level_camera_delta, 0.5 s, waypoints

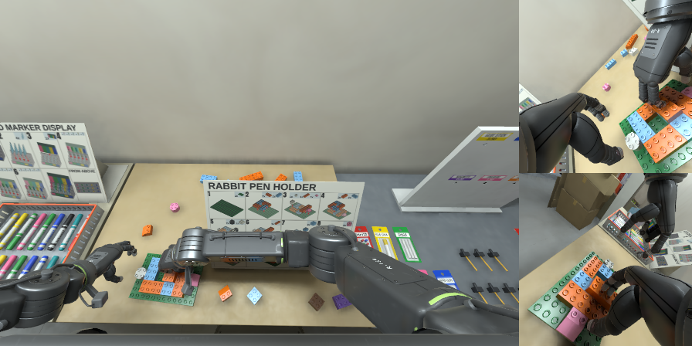R -231 646 156, 5 100 -1, -99 5 11, 48, tips 13 8 105, 20 68 105, 5 68 104, -8 34 55, -18 33 50. L -359 591 154, 0 100 1, -10 1 -100, 51, tips 12 -7 104, 20 -71 105, 6 -71 105, -8 -34 55, -18 -32 50. Base. Head 0 52. Camera 704, 0 78 62, 100 0 0

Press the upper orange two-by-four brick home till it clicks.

R505496499500500496509t500500500i502508501m500510503r500500500l501500499 L499501501500500500501t500500500i500500500m500499501r500500500l500500500 B500500500 E501501
